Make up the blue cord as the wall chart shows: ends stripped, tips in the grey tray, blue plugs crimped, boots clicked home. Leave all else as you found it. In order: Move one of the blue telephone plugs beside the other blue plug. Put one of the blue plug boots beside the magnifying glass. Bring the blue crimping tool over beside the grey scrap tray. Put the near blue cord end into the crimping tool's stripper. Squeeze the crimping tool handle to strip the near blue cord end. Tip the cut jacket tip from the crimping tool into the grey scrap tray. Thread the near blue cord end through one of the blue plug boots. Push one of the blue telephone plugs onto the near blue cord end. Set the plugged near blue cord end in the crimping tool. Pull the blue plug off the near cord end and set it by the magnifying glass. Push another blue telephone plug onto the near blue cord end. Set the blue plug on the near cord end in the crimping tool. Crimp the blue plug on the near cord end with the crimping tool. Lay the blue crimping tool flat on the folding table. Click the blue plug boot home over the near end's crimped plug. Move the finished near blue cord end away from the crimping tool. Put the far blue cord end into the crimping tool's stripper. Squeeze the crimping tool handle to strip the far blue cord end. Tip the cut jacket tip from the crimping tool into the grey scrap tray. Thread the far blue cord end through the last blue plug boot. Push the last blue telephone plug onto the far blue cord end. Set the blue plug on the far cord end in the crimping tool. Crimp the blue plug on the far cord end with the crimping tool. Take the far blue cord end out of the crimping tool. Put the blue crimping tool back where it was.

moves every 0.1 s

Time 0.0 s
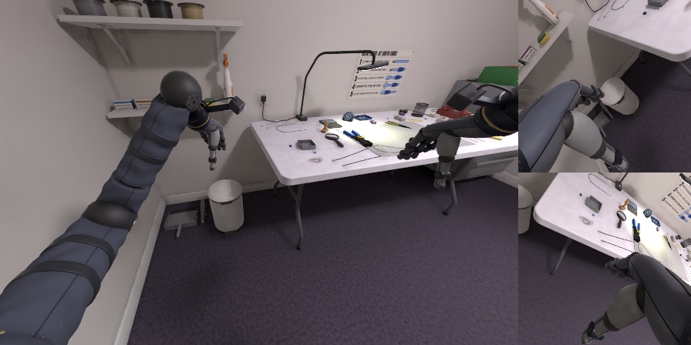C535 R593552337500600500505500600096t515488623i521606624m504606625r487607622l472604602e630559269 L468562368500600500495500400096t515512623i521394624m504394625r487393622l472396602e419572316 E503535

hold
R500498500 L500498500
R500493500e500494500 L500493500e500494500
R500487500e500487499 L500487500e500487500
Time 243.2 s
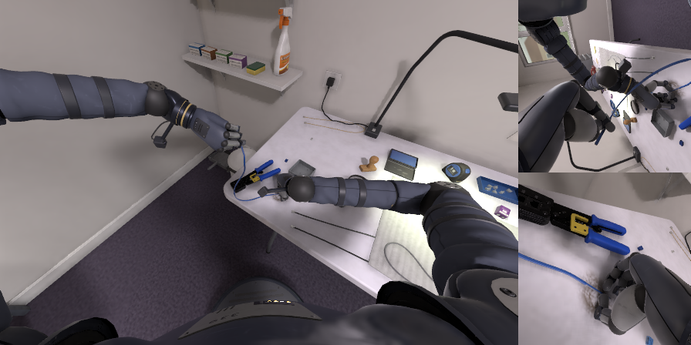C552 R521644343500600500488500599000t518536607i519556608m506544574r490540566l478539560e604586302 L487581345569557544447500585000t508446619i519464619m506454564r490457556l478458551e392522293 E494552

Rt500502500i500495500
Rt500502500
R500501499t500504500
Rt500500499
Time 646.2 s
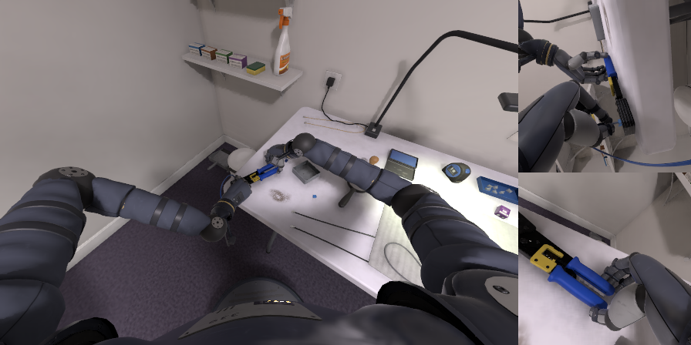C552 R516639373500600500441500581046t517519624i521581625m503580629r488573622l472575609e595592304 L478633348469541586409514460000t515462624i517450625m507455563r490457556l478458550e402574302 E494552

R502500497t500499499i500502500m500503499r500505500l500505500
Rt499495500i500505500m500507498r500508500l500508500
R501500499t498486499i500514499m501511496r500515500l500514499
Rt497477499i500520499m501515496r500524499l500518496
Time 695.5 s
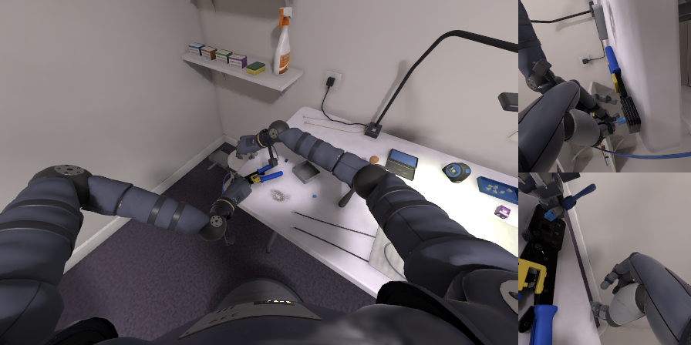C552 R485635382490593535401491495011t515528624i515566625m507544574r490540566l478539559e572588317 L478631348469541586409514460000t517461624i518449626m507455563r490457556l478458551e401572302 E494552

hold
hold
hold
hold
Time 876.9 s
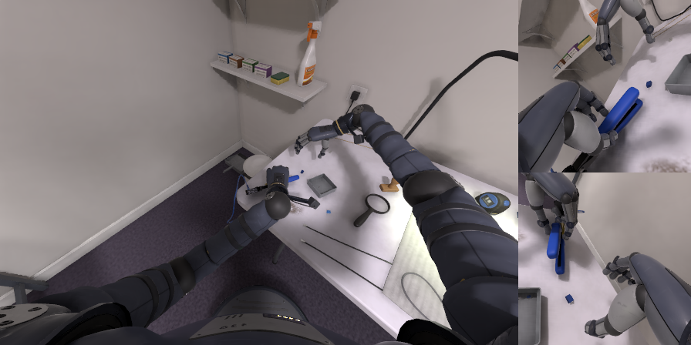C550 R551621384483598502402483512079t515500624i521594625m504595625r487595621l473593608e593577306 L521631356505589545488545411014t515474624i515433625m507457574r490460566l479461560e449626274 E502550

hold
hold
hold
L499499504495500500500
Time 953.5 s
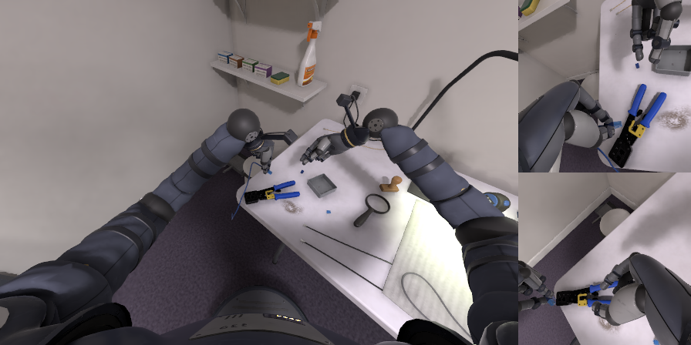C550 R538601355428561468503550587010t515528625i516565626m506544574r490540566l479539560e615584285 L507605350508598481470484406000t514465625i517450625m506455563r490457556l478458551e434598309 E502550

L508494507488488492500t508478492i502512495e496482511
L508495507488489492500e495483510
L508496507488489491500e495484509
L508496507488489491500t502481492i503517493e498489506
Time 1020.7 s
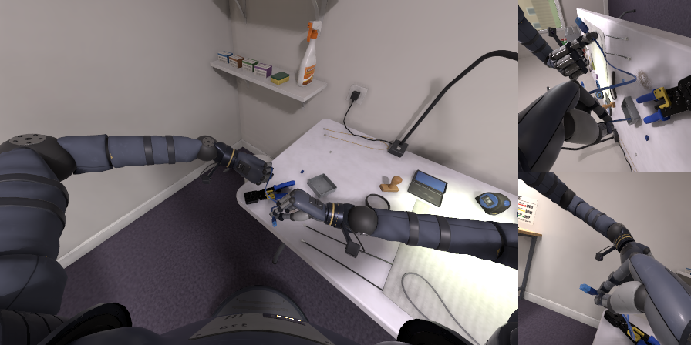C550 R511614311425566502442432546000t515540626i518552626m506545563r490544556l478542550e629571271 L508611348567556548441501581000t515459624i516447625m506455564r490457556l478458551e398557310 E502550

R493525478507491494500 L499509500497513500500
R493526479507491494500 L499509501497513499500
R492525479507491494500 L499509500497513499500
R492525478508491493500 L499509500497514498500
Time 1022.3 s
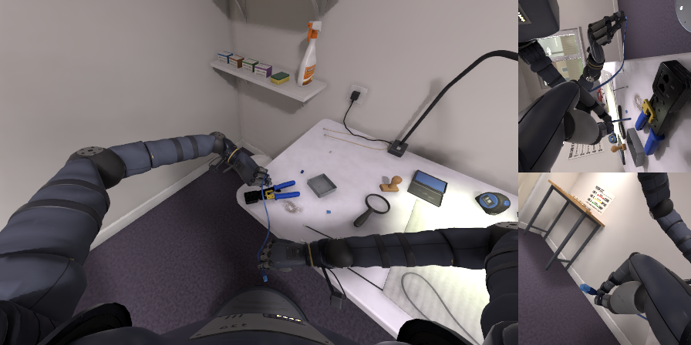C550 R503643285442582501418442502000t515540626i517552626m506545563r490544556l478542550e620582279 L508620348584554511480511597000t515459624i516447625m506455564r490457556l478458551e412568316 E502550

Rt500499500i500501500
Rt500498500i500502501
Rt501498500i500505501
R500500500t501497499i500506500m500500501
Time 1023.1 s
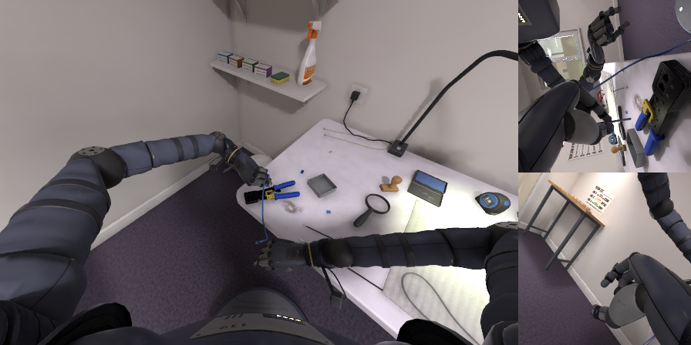C550 R503643285442582501418442502020t515522625i516571626m506544570r490540562l479539555e620582279 L508620348584554510481511598000t515459624i516447625m506455564r490457556l478458551e413568316 E502550

Rm500499504r500499503l500499504
Rm500500502l500500503
Rm500500502r500500502
Rl501500501
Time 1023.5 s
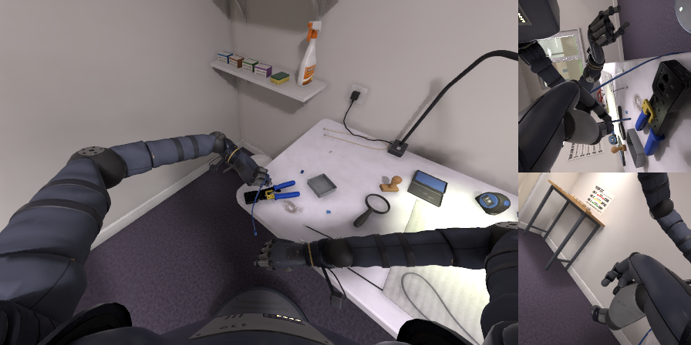C550 R503643285442582501418442502020t515522624i515572626m506543573r490540565l478539559e620582279 L508620348584554510481511598000t515459624i516447625m506455564r490457556l478458551e413568316 E502550

R501498500
R505492500
R510486500
R512483499
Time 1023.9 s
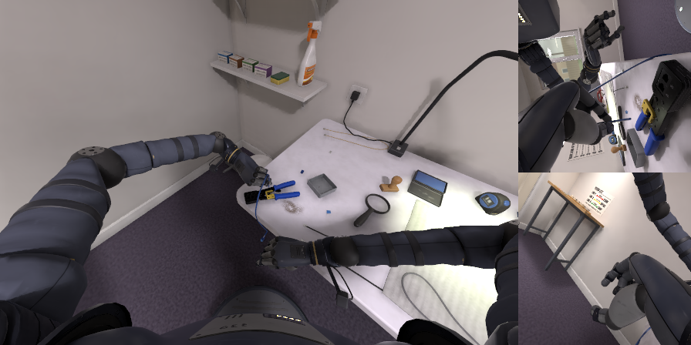C550 R506638285442582501418442502020t515522624i515572626m506543574r490540566l479539559e622578278 L508620347584554510481511598000t515459624i516447625m506455564r490457556l478458551e413568316 E502550

R512483499
R512483500
R511484500
R506491500
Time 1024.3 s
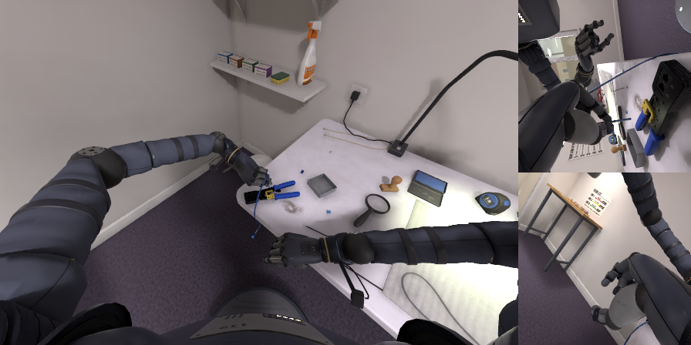C550 R510631285442582501418442502020t515522624i515572626m506543574r490540566l479539559e626569276 L508620348584554510481511598000t515459624i516447625m506455564r490457556l478458551e413568316 E502550

hold
hold
hold
hold
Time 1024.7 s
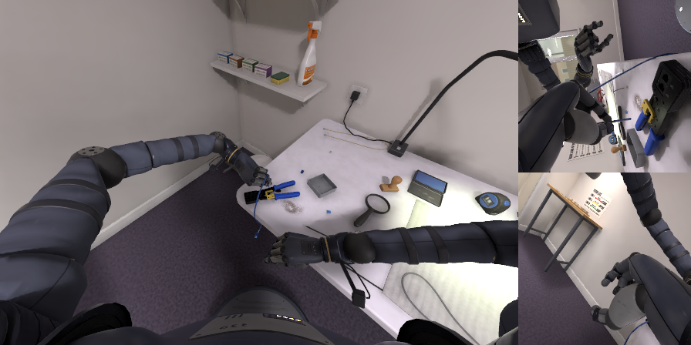C550 R510631285442582501418442502020t515522624i515572626m506543574r490540566l479539559e627569276 L508620347584554510481511598000t515459624i516447625m506455564r490457556l478458551e413568316 E502550

hold
Rt500499500i500501500m500500501
Rt499492502i500510502m499501512r500500503l500500501
Rt499480502i501520501m498510532r499501525l501498514
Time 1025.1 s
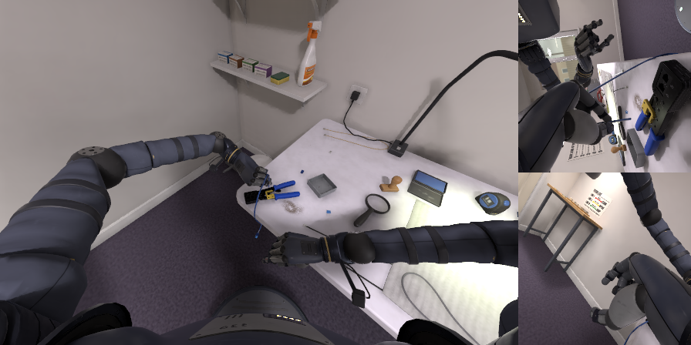C550 R510631285442582501418442502029t515516626i515579627m506543583r490540569l479539561e627569276 L508620348584554510481511598000t515459624i516447625m506455564r490457556l478458551e413568316 E502550

Rt500472499i504526499m497538546r497526550l499509538
Rt501476497i503519498m498559536r497556549l493541546
Ri504513497m500550515r499556527l492564525
Rm501524500r500538505l492552503
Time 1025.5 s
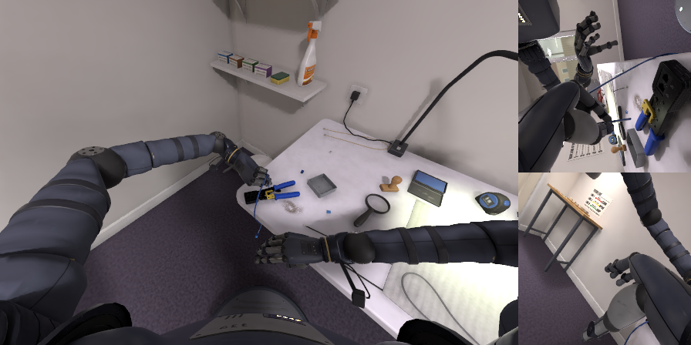C550 R510632285442582501418442502096t515489623i520603625m504602626r487595624l472589608e627569277 L508620348584554510481511598000t515459624i516447625m506455564r490457556l478458551e413568316 E502550

Rm500508499r500518498l500523495
Rm500503500l501506497
Rl501503498
hold
hold
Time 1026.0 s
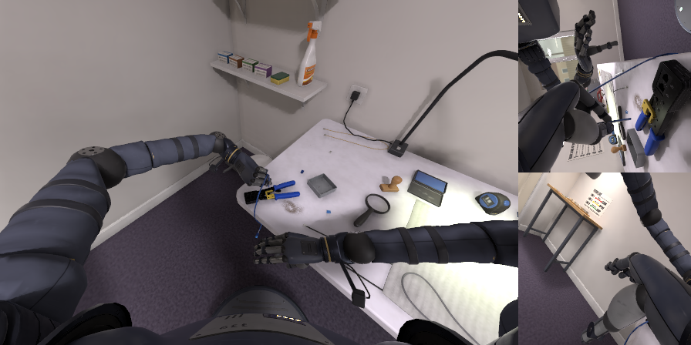C550 R510631285442582501418442502096t516488623i521605625m504606625r487607622l472601604e627569276 L508620348584554510481511598000t515459624i516447625m506455564r490457556l478458551e413568316 E502550

R506485505498506497500t499507501i500495501m500494500r500495500l500498501
R511470511496513494500i500495501
R512468518495516493500i500497500m500495500r500495500 L500499499
R512473524495516493500m500497500r500497500
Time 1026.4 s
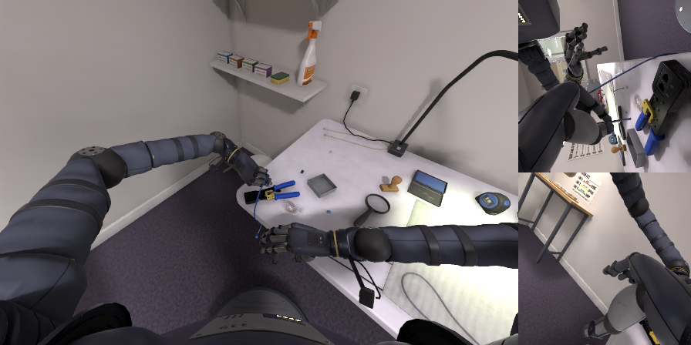C550 R514622290449586505416449518088t515495624i520596627m504600625r487601622l473597606e631562271 L508620348584554510481511598000t515459624i516447625m506455564r490457556l478458551e413569316 E502550

R512478530495516493500
R511482533495515493500
R510485535495515494500t500504501i500507498m500499500r500499500
R509488537495516493500t501509501i500504499m500498500
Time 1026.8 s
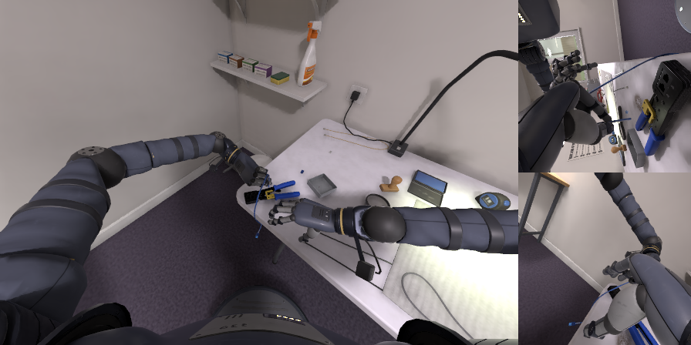C550 R520614304460591509418460541086t515496624i520596627m504598625r487599622l473597606e632554270 L508620347584554510481511598000t515459624i516447625m506455564r490457556l478458551e413568316 E502550

R509492537495516493500t500499500i501503498m500500501
R508494538496516493500m500501500
R508496539496516493500m500501500
R507498539495515493500
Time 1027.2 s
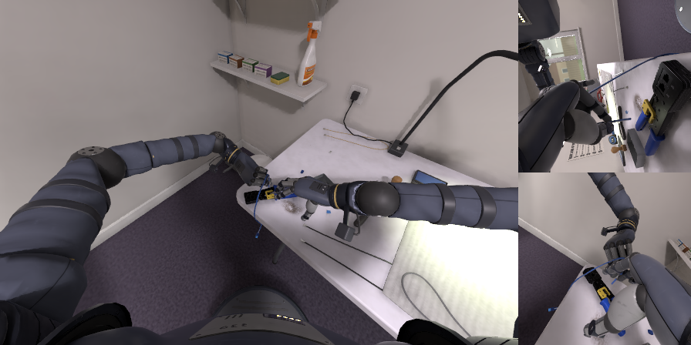C550 R524611320472595510427472562086t515496625i521595627m504599625r487599622l473597606e629552276 L508620347584554510481511598000t515459624i516447625m506455564r490457556l478458551e413568316 E502550

R507501539495515493500i500504498e488493523
R507504539496516493500i500505498e484494524
R507508538496516493500t501504501i500506498m500499500e483497524
R506511537496516493500t501509501i500504499m500497500e481499525
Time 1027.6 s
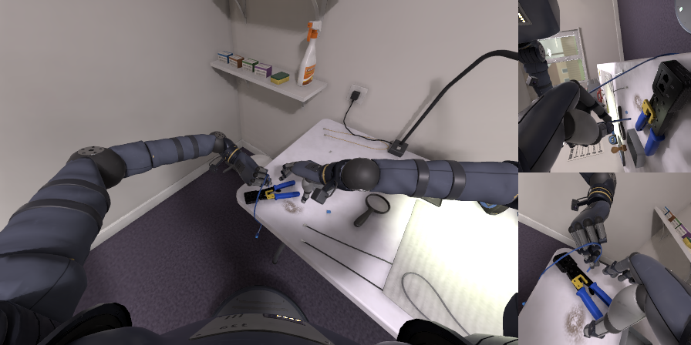C550 R527613337484598508442484580086t515496625i521596627m504598625r487599622l473597606e623549287 L508620347584554510481511598000t515459624i516447625m506455564r490457556l478458551e412568316 E502550

R505516535495515493500t501510501i500502499
R505522531495515493500t500507501m500498500
R503529524496516493500t500492499i500499499m500502500
R501531516496515493500i500499499
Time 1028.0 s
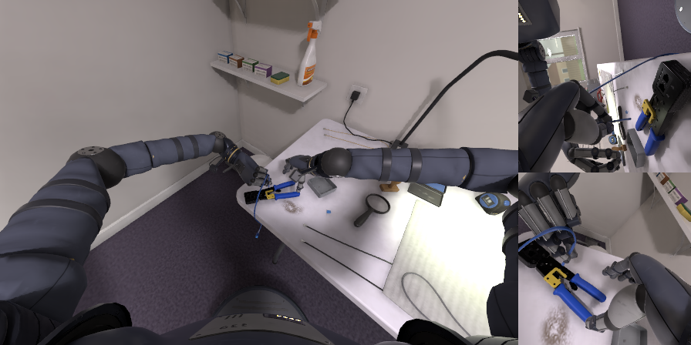C550 R530623351496600502461496592076t515503626i521593628m504596625r487599622l473597606e613552297 L508620347584554510481511598000t515459624i516447625m506455564r490457556l478458551e413568316 E502550

R500520508498509495500i500505498
R500507502i500507497
hold
Ri500500499
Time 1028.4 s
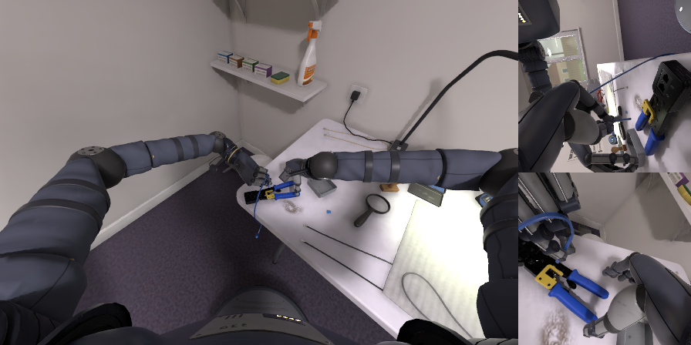C550 R530628353500600501469499595085t515496625i520593628m504598625r487599622l473597606e609555300 L508620347584554510481511598000t515459624i516447625m506455564r490457556l478458551e413568316 E502550

R500501499i501505498 L500501500
R500508500500499500500i501506498 L500505500499500500500
R500515500i500507498e499504501 L500510500498500499500
R500518500500498500500i500505498 L501512499497500499500
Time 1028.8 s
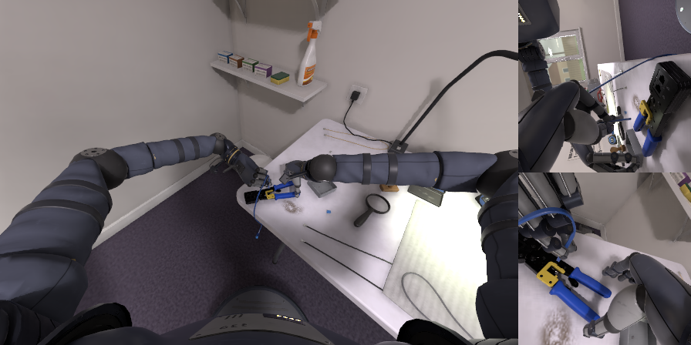C550 R530632353500600501468499595085t515496625i521594628m504598625r487599622l473597606e609556301 L508622348584553510481512597000t515459624i516447625m506455564r490457556l478458551e413570316 E502550

R499517500i500505498 L501512499497500499500
R500515501i500500499 L500511500
R500512500i500505498 L500510500
R500506500i500505498
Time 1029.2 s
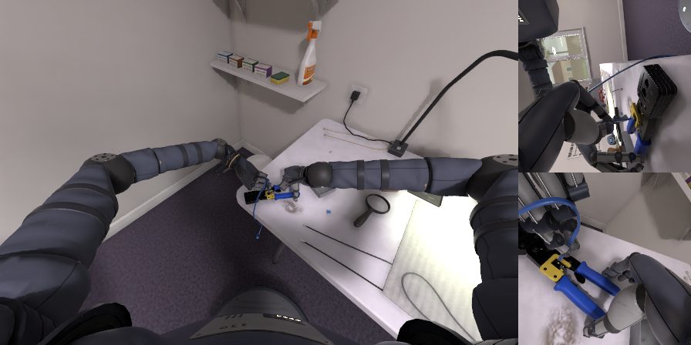C550 R530638353500600501467500594084t515496625i520592628m504598625r487599622l473598606e608560301 L508627347585553508481515597000t515459624i516447625m506455564r490457556l478458551e415573316 E502550

R500502500i501507498
Ri501505498
Ri500505498
hold
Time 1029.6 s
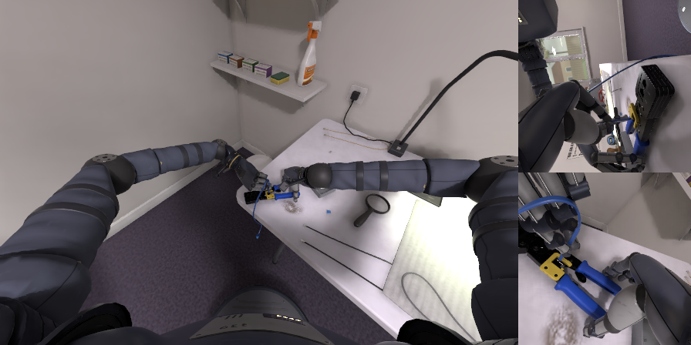C550 R530639353500600501467499594085t515496625i521594628m504598625r487599622l473598606e608560301 L508627347585553508481515597000t515459624i516447625m506455564r490457556l478458551e416574316 E502550

Ri500500499
Rt500504500i500506498m500496500r500496500l500496502
Ri501499498m500495500r500495500l500495502 L500502500
Rt500504500m500495500r500495500 L500504500
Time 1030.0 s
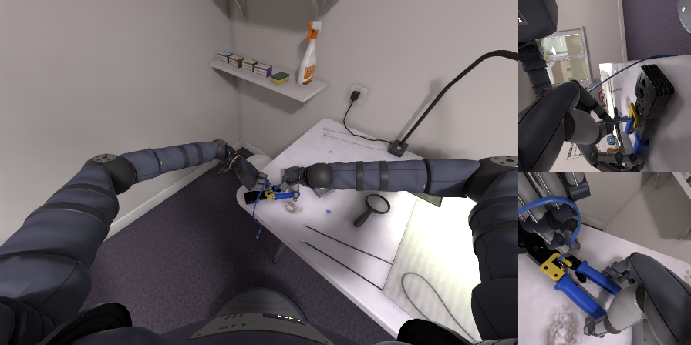C550 R530639353500600501467499594080t515499625i521594628m504595625r487595622l473594607e608560301 L508627347585553508481515597000t515459624i516447625m506455564r490457556l478458551e416574316 E502550

Rt500504500i500497498m500495500r500495500l500497501 L500505499
Rt500504500i500501499m500496500r500495500 L500505499
Rt500504500i500498500m500497500 L500505500
Ri500499500m500499500 L500504500
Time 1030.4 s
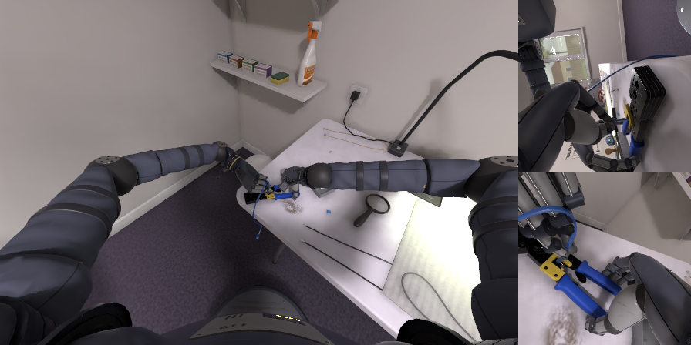C550 R530639353500600501467499594072t515503625i521591626m504590625r487590622l473591608e608560301 L508630347585553508481515597000t515459624i516447625m506455564r490457556l478458551e416575316 E502550

Ri500498500m500499500 L500504500
Rt500502500i500500499 L500504500
Rt500507500i500498500m500497500 L500503500
Rt500510500i500496500m500496500 L500502500
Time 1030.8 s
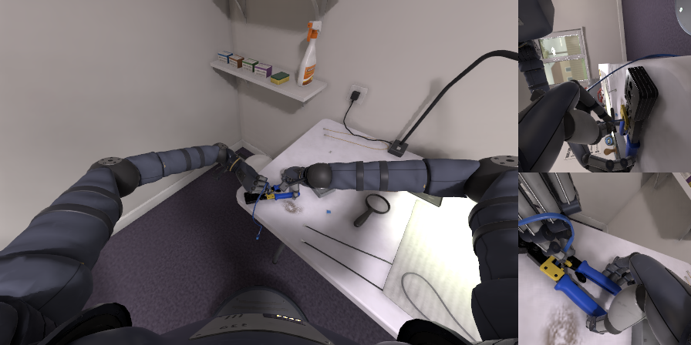C550 R530639353500600501467499594067t515507625i521589625m504589625r487589622l473591608e608560301 L508631347585553508481515597000t515459624i516447625m506455564r490457556l478458551e417576316 E502550

Rt500498500i500499500m499500500 L500502500
Rt500495500m500501500
Rt500494500i500501500
Rt500498500
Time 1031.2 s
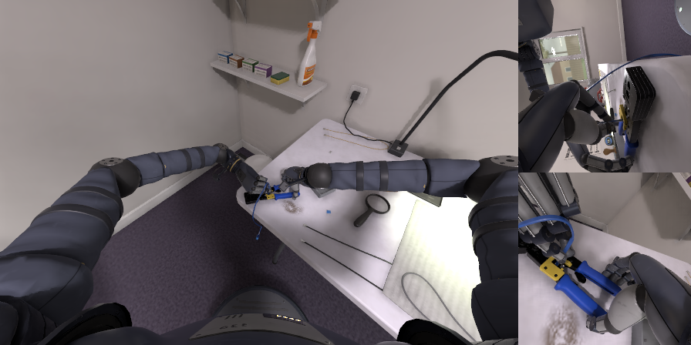C550 R530639353500600501467499594069t515504625i521589625m504589625r487589622l473591608e608560301 L508632347585553508481515597000t514459624i516447625m506455564r490457556l478458551e417576316 E502550

hold
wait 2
L500501500
hold
hold
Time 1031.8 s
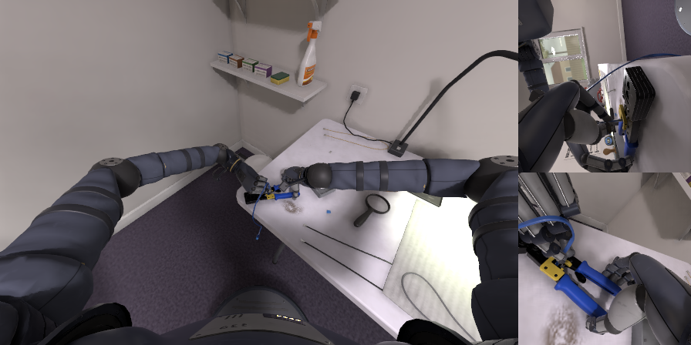C550 R530639353500600501467499594069t515504625i521589625m504589625r487589622l473591608e608560301 L508632347585553508481515597000t514459624i516447625m506455564r490457556l478458551e417576316 E502550

hold
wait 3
Rt500501500i500498500m500499500r500498500l500498501 L500501500
Rt500512500i500493500m500496500
Rt500502500i500498500m500499500
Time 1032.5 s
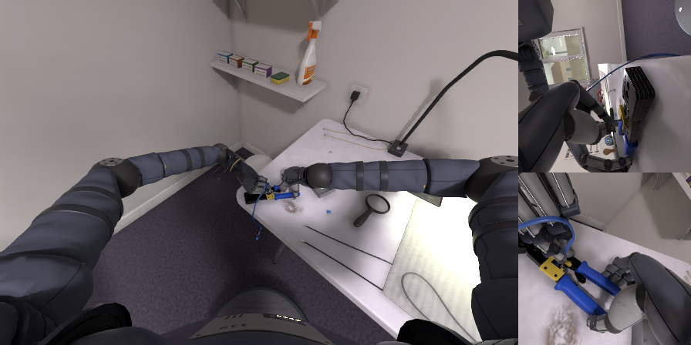C550 R530639353500600501467499594062t515509625i521586625m504587625r487588622l473589609e608560301 L508632347585553508481515597000t514459624i516447625m506455564r490457556l478458551e417576316 E502550

Rt500512499i500493500m500497499r500495500l500495500
Rt500497499i500501500m500501500r500499500l500500499
Rm500501500r500501500l500502499
Rt500495500m500501500l500501500
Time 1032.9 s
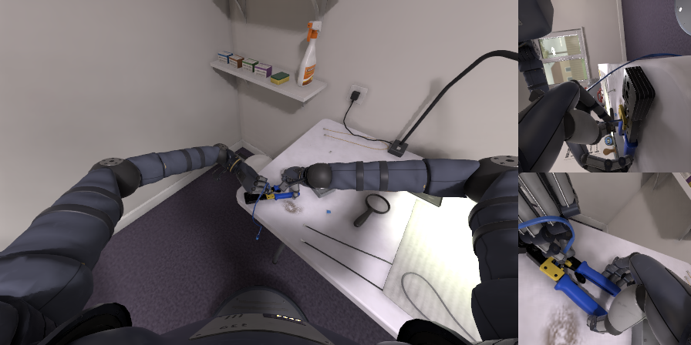C550 R530639353500600501467499594065t515507624i521587625m504587625r487587622l473589609e608560301 L508632347585553508481515597000t514459624i516447625m506455564r490457556l478458551e417576316 E502550

Rt500497500
Rt500499500l500500501
Rt500501500l500502500
R500500501t500503500i500499500r500496500l500497500
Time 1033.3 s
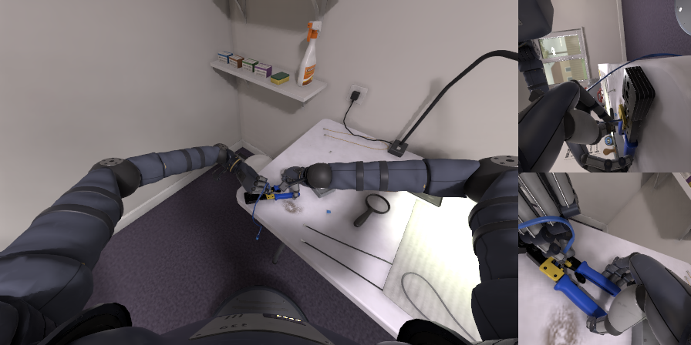C550 R530639353500600501467499594066t515506624i521587625m504587625r487587622l472589609e608560301 L508632347585553508481515597000t514459624i516447625m506455564r490457556l478458551e417576316 E502550

R499500503t501513500i500494500m500497500
R498500503t501528497i499486499m500493499r500495500l500496500
Rt503541491i499479498m500489499r500497500
Rt503530493
